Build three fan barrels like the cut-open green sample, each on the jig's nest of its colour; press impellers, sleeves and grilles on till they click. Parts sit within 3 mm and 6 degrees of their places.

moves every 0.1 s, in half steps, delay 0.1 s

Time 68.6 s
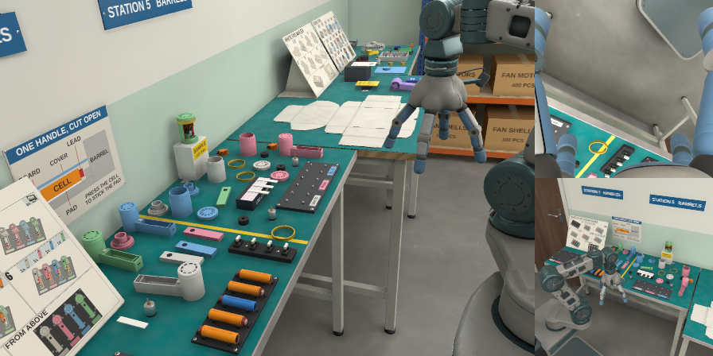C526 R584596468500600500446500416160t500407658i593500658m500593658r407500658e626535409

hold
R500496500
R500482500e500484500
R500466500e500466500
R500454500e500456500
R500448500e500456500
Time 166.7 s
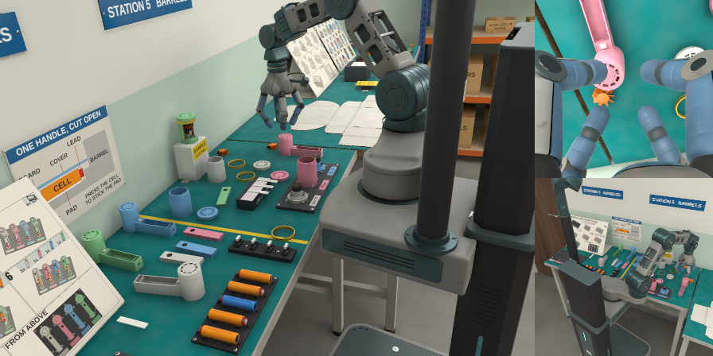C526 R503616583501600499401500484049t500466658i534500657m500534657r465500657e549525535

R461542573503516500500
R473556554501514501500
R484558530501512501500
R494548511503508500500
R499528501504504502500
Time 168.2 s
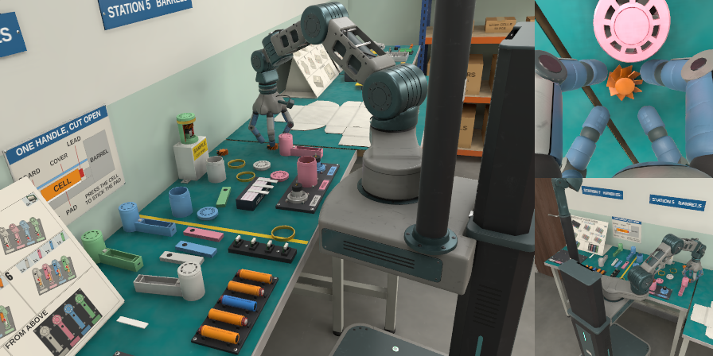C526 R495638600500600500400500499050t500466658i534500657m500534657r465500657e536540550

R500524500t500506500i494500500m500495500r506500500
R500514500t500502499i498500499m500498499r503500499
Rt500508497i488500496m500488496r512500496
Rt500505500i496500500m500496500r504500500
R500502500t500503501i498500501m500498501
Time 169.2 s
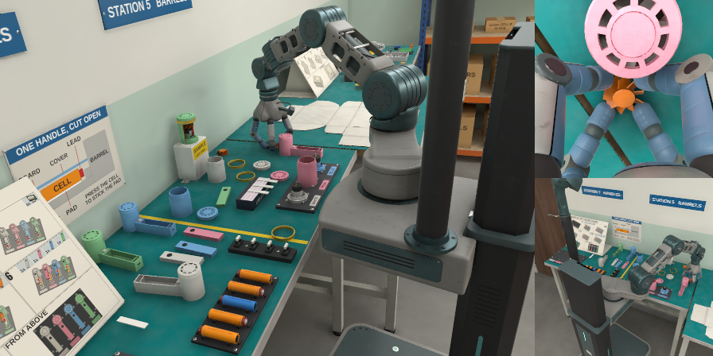C526 R495642600500600500400500499033t500474655i526500656m500526656r474500656e535543551

R496416490500490500500t500514494
R500404476500486500500
R516412453500482500500
R536430432499482499500
R555452420499484499500
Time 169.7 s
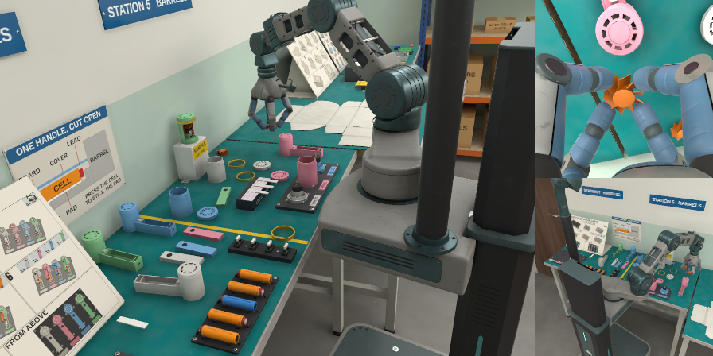C526 R496621593500600501401500487033t500474655i526500655m500526655r474500655e540532544

R562470414497484500500
R567488410497482500500
R569498410497482500500
R569508410499482499500
R568518411499484499500
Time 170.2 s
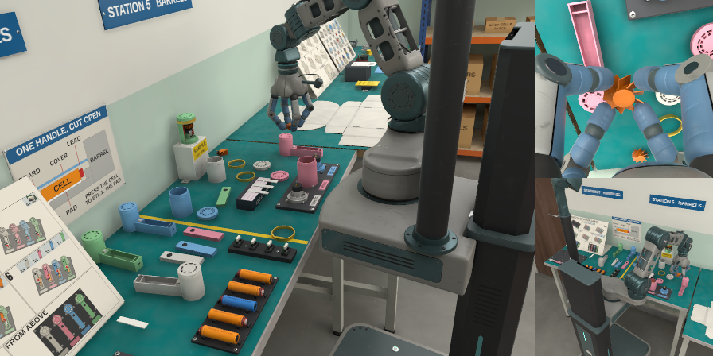C526 R513615570500600501404500472033t500474655i526500655m500526655r474500655e557519527

R563526415499484499500
R556532422497484500500
R542532440497488500500e532500473
R526528460499492499500
R514518479499496499500
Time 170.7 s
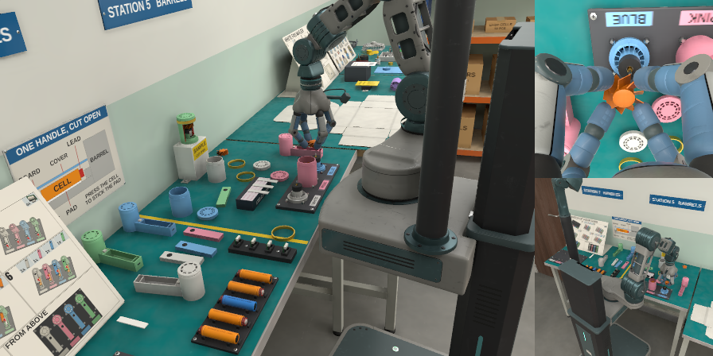C526 R527623551500600500408500460033t500474655i526500655m500526655r474500655e570514515

hold
hold
hold
R499508501
R499520501
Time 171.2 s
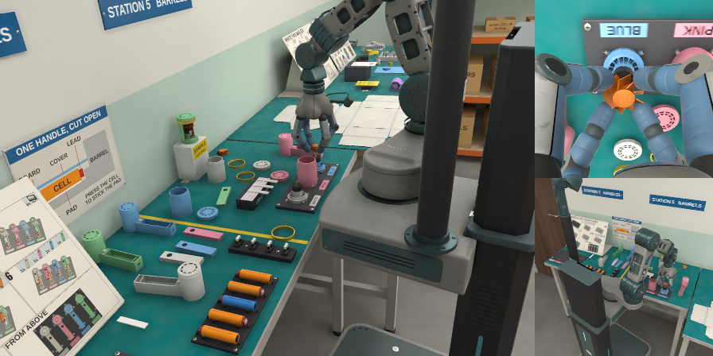C526 R528624549500600500409500459033t500474655i526500655m500526655r474500655e571514514

R500524500
R500522500
R500518500
R500516500
R501518499
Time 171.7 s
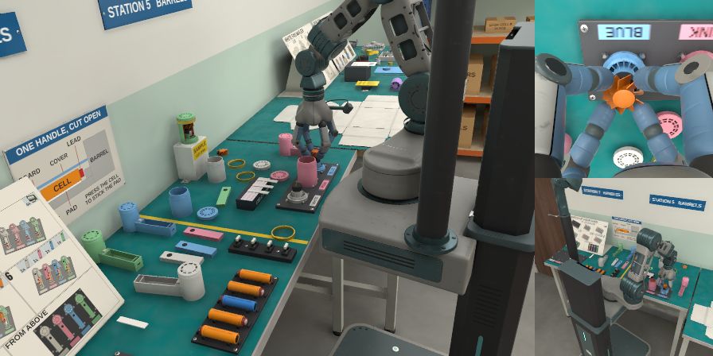C526 R527629550500600500409500459032t500474655i526500655m500526655r474500655e568515516

R501522499
hold
hold
R503510500t500511495i482500491m500482491r518500491
R503504500t500504499i494500498m500494498r506500498
R501504499t500499500i501500500m500501500r499500500
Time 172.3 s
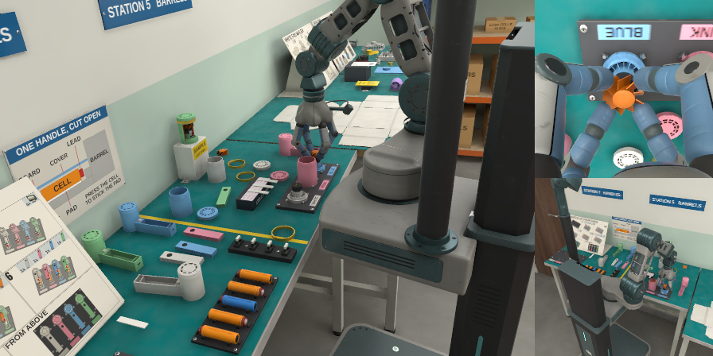C526 R527630550500600500409500459032t500474655i526500655m500525655r474500655e568515516

R501504499t500497500i503500500m500503500r497500500
Rt500497500
R500500500
R497482503
R491464505
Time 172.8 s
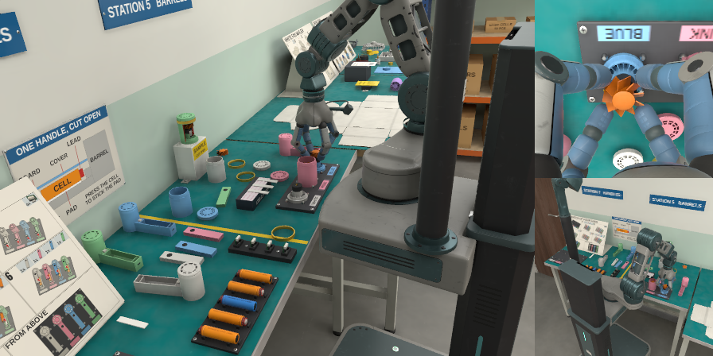C526 R527630549500600500409500459039t500471655i529500655m500529655r471500655e568515516

R474454516t500499501i502500501m500502501r498500501
R451450529t500497501i503500501m500503501r497500501
R430456539t500496502i504500502m500504502r496500502
R417466546i504500501m500504501r496500501
R410482550t500498501i503500501m500503501r497500501
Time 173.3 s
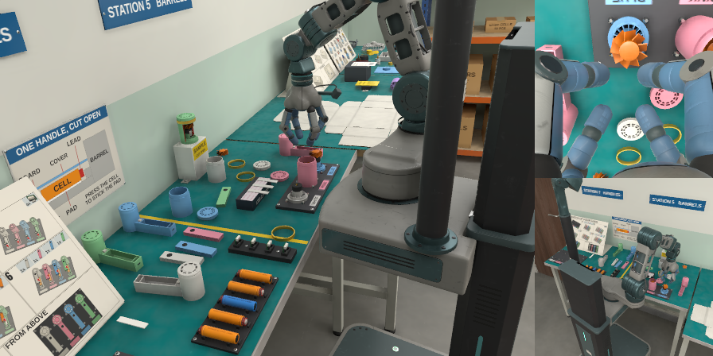C526 R518618555500600500409500459044t500468656i531500656m500531656r469500656e566515517

R405496554
R407508555t500499500
R408518554m500501500r499500500
R410524552i501500500e426550543
R410528552e423554543
